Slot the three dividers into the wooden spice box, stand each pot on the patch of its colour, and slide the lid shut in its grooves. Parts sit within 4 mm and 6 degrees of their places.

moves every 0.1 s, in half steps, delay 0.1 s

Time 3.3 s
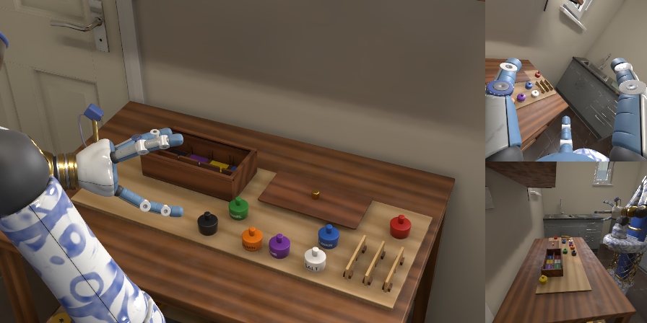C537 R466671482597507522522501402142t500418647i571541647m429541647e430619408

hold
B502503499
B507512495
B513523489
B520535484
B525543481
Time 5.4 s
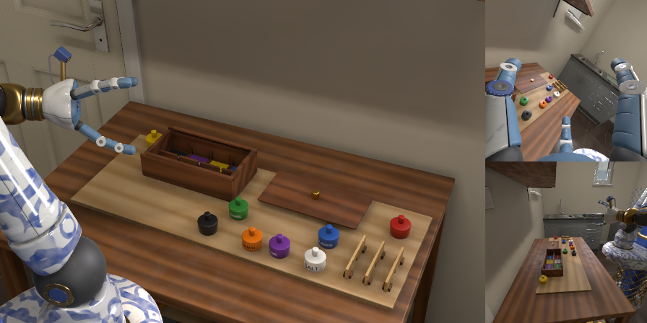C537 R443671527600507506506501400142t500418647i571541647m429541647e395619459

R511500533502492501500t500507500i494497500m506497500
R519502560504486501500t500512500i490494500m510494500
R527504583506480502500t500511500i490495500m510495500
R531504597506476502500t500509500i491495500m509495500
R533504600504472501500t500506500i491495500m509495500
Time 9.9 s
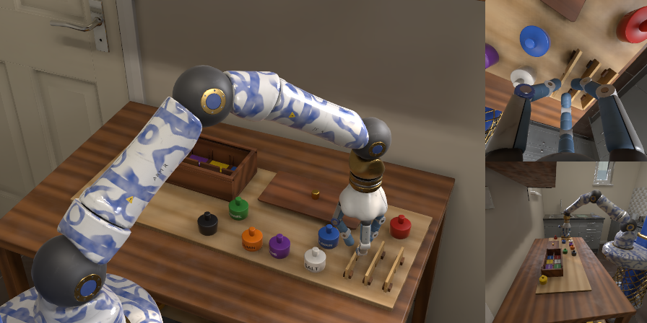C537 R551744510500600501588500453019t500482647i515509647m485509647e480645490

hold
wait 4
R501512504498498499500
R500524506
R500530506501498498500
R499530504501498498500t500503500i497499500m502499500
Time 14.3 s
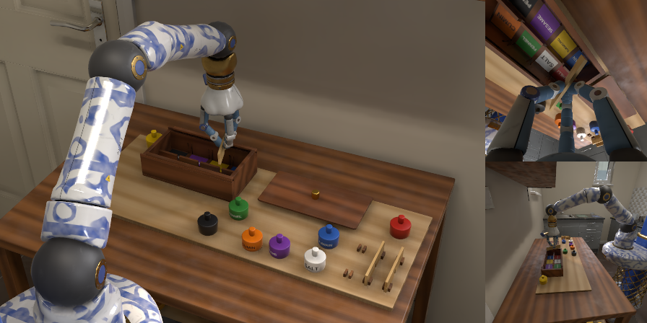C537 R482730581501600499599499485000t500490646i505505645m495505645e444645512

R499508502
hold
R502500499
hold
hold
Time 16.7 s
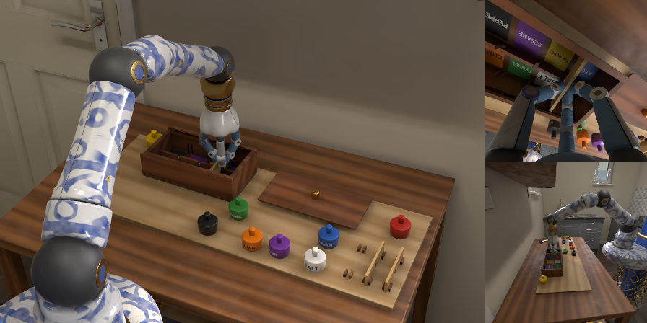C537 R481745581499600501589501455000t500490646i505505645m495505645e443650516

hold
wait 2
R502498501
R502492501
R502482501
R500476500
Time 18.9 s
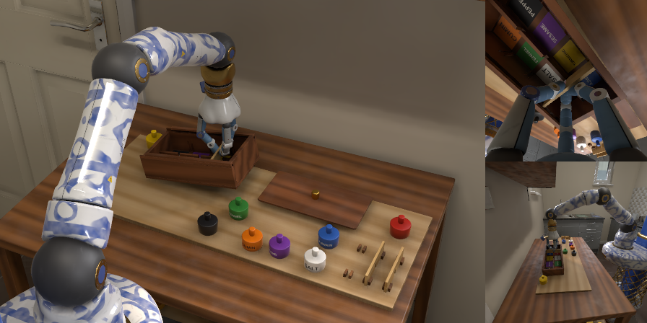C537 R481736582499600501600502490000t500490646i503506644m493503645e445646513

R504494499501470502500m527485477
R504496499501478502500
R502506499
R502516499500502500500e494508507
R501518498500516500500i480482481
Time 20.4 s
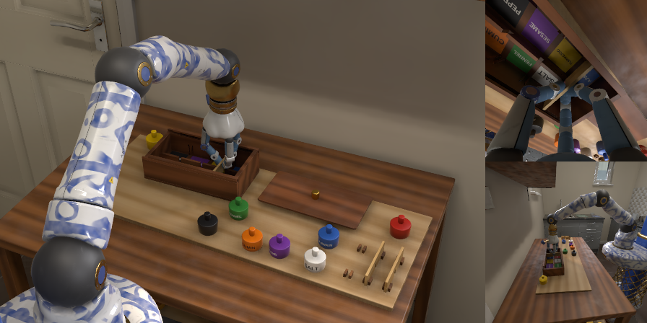C537 R483745581498600503598503482000t500490646i502506643m493503646e446650515

hold
hold
R500504500t500512493i489490491m515492490
R500504500500502500500t500501500i499500500m501500500
Rt500499500i501500500m499500500
Rt500499500i501500500m499501500
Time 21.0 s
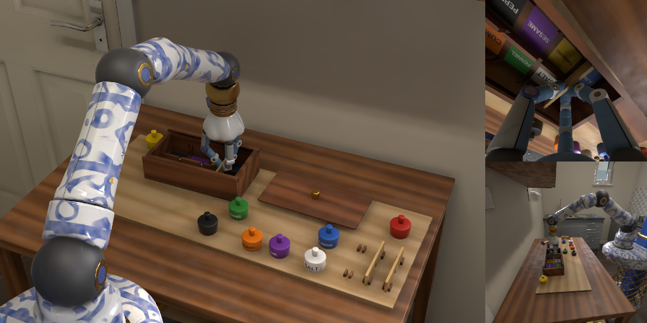C537 R483746581498600504598503482002t500489646i502507644m492503646e446650515

Rt500499499i501500499m499501499
Rt500498499i501500499m498501500
Rt500494500i507502501m493504501
Rt500493500i509501502m492506501
Ri509501502m491506501
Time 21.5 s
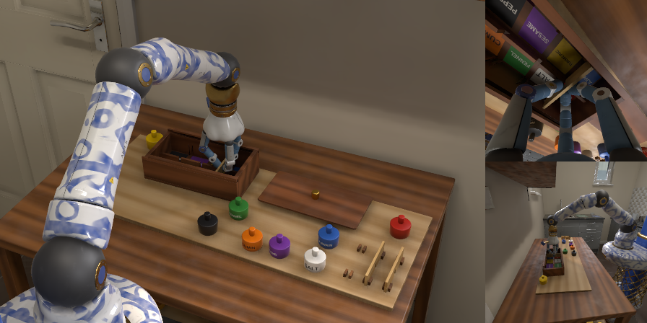C537 R483746581498600504598503482011t500484646i507509644m488506646e446650516

Rt500496501m497503501
R500498500i504500501m500500501
R500486500m502499500
R498472499499500502500
R494466500t500502500i501499500
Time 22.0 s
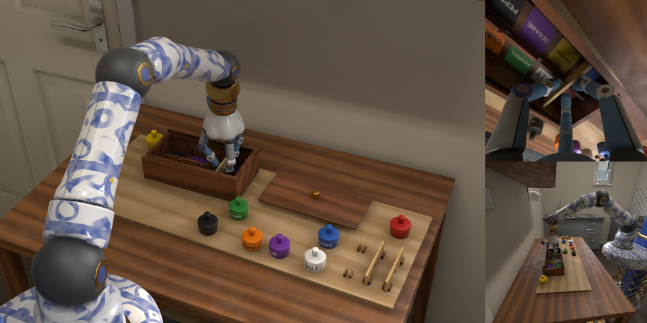C537 R483745581498600503598503482022t500480647i515510646m484509647e446650515

R491468503499498504500
R487480502496498505500
R487496502494500505500
R491508502
R498516501
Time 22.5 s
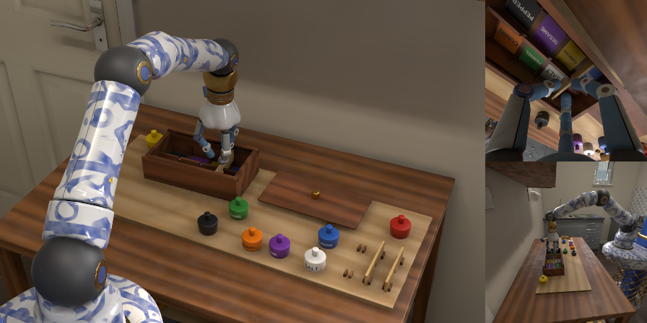C537 R480740582494600501598506482020t500482647i516509646m484509647e445649515

R500520500
R500522500
R499526498
R501528498
R500524500m498501501
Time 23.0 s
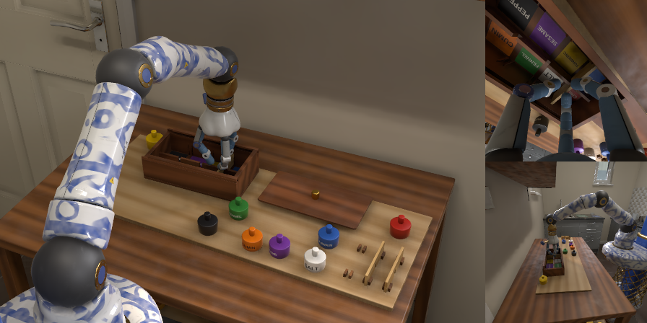C537 R480745582494600501598506482019t500482647i515508646m486509646e446651516

R500520500i501501501
hold
Ri502502502m498502502
hold
Ri502503503
R498512499
R498498499i503504503m497503503
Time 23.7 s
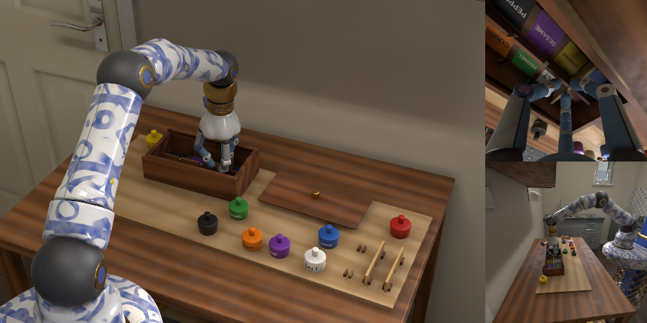C537 R480746582495600501598505482018t500482647i514508645m485508646e446652517

R501482498
R506458495
R512442487i500499500m501499499
R535452467500502500500i499498499
R561470443500506500500
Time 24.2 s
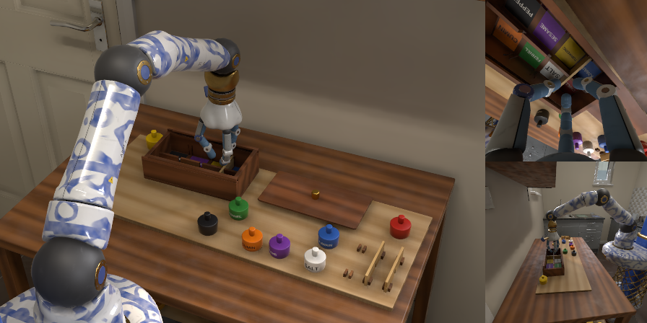C537 R481738580494600501598506482022t500482647i517511648m483510648e446648514

R576486429500508500500i499499499
R579496426499510498500
R579502426499510498500
R579504426499508498500
R579504426499508498500
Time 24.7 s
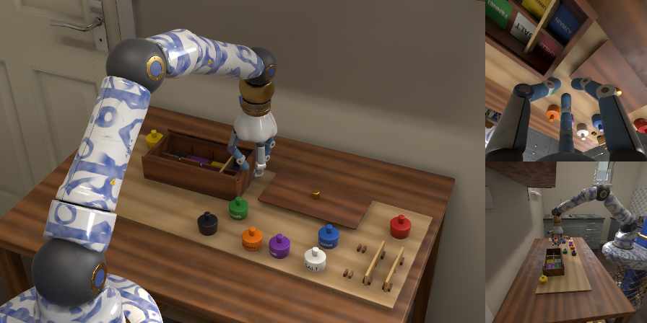C537 R502735561496600501597505474021t500482647i516509647m484509647e453641506

R579504426499510498500
R579506426499510498500
R579506426499510498500
R579506426499510498500
R578504428499510498500
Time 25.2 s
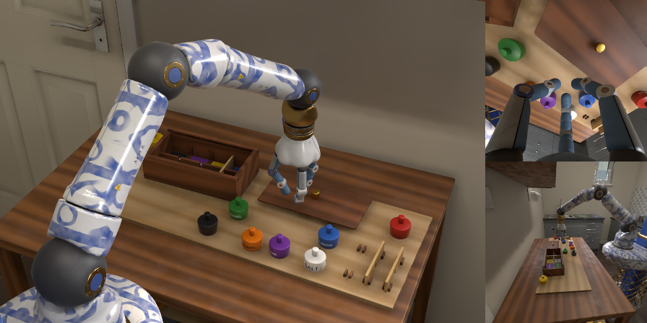C537 R523737541498600501594503466021t500482647i516509647m484509647e462639499

R578504428499510498500
R579504426499508498500
R579506426499508498500
R578506428499510498500
R578508428499508496500
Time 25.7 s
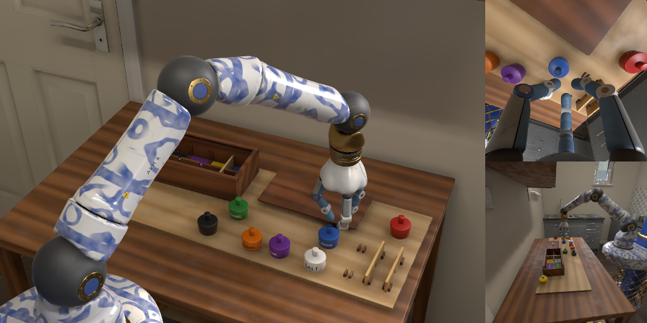C537 R544738521499600500591501458021t500482647i516509647m484509647e474643493

R573512430499506496500
R558522446
R538532465
R518528482
R506520495500500500500
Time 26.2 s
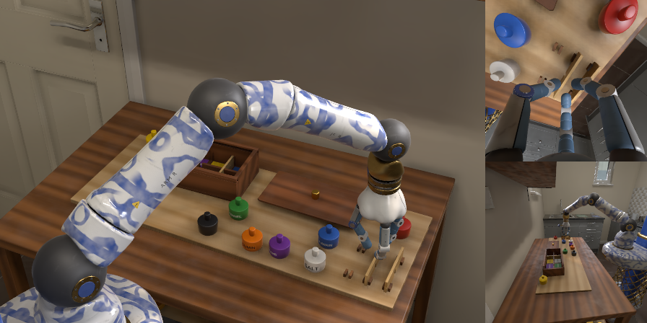C537 R560744507501600500589499455021t500482647i516509647m484509647e486650488

hold
hold
hold
R498510499
R500520500
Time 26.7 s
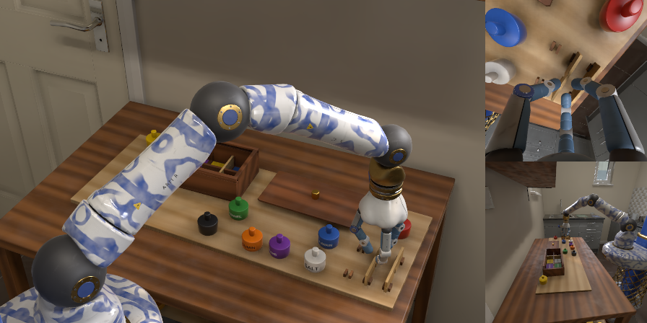C537 R560746507501600500589499454021t500482647i516509647m484509647e487651488

R500524500
R500522500t500503500i497498500m503498500
R500518500t500505500i495497500m505497500
R500512500t500505500
Rt500505500i495497500m505497500
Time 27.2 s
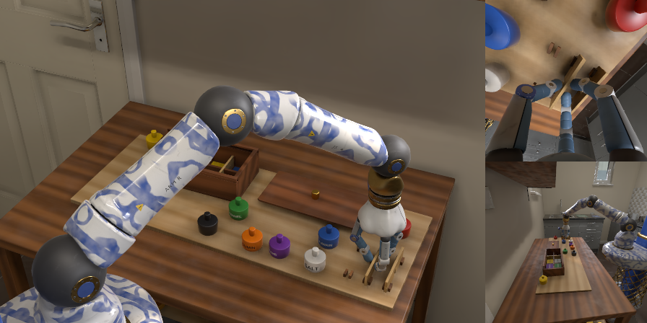C537 R560751507501600500589499454014t500485647i513507647m487507647e488654489

Rt500505500i495497500m505497500
Rt500501500i495497500m506497500
Rt500499499i499499499m506496499
Rt500506497i494495496m506495496
Rt500517491i483489488m515490488
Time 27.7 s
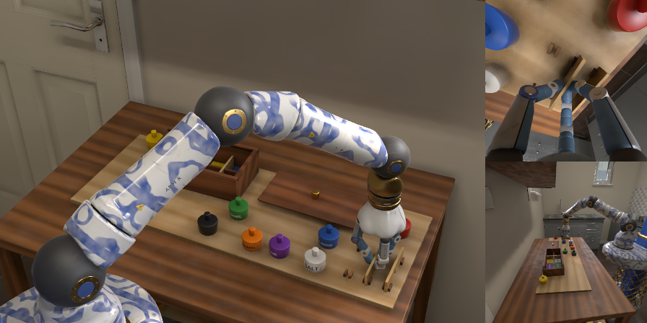C537 R560752507501600500589499454005t500486647i508505647m493505648e488654489

Rt500524486i474485479m525485478
Rt500525484i472483476m527483475
R500498500t500524485m526483476
R500484500
R499468502m526484477
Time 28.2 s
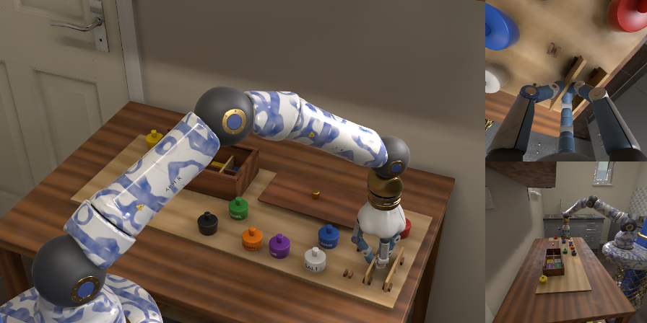C537 R560751507500600500589499454000t500489646i505504645m495504645e488654489

R492446506500498500500
R480432517
R458434535500496500500
R440448555500492500500
R427466563499490502500
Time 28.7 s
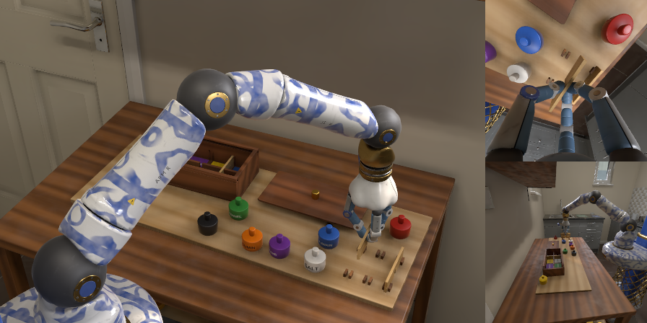C537 R554737512501600500590499457000t500489646i505504645m495504645e482646489

R423480569499492502500
R420488570500492500500
R420492570500490500500
R420494570499490502500
R422494571499490502500
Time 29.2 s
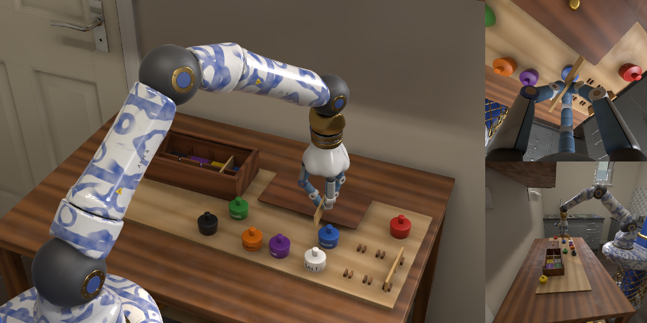C537 R533732531501600500594499465000t500489646i505504645m495504645e468638494

R420494572500490500500
R420494570500490500500
R420494570499492502500e457500525
R422494572501492502500
R420494572502490501500
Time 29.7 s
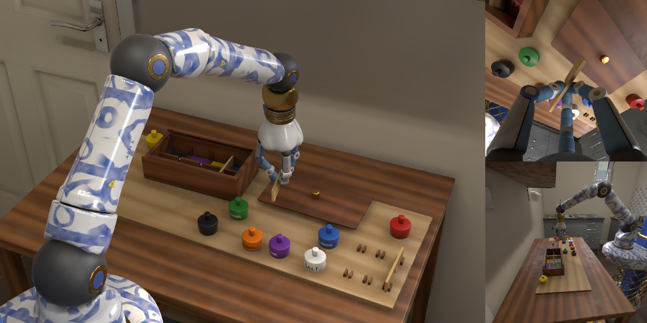C537 R513731548501600500596499472000t500489646i505504645m495504645e456636500

R421494568500490500500
R420494570500490500500
R422494571500490500500
R422494571500490500500
R420494570502492501500
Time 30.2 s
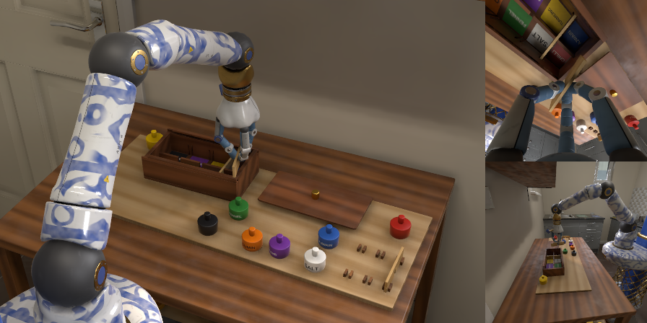C537 R490729569501600500598499482000t500489646i505504645m495504645e446638506

R420496570501494502500
R425498567500494500500
R440506555500496500500
R455514539
R477516520
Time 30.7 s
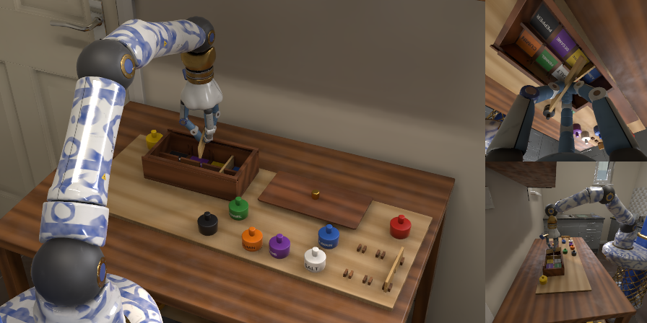C537 R471729586501600500599499487000t500489646i505504645m495504645e439645513

R493516508
hold
R501502498
hold
hold
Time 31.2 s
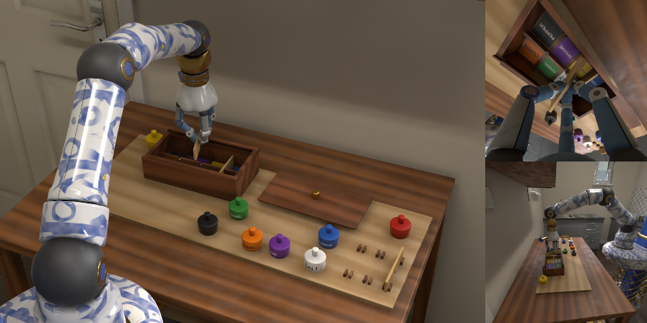C537 R469732587501600500599499487000t500489646i505504645m495504645e438647515

hold
hold
R500500500
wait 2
R501502496502498499500
R500502494504496499500
R500502494506494500500
R499504496
R501512498502502501500
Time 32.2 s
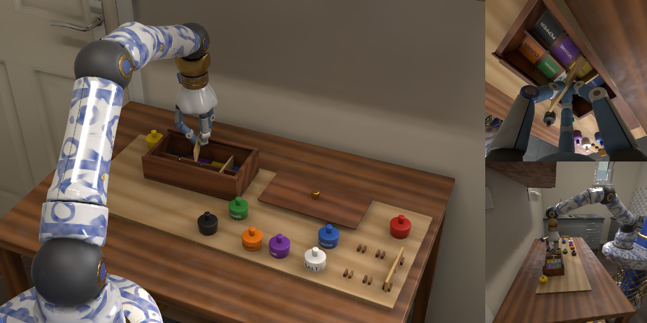C537 R469733587501600503599499490000t500489646i505504645m495504645e438645514

R500518500502508501500
R500520500502518501500
R500518500500530500500
R500516500500534500500
R501516498500532500500
